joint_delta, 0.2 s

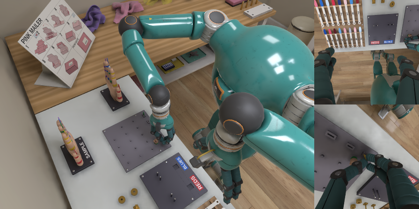R joints 112 47 -88 115 -90 67 136, 407 -6 35, -2 16 -99, -71 69 13, 0, tips 0 -6 146, 12 6 147, -12 6 146. L joints 126 87 -67 113 -61 106 -30, 411 255 302, 0 0 -100, 0 -100 0, 126, tips 0 75 145, 12 -74 147, -12 -74 147. Torso joints 402. Base. Camera 641 397 851, -28 -55 -79, -90 44 1

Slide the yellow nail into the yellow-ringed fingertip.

R508507508503513508496500t500511494i500491496m500493496 B500500500
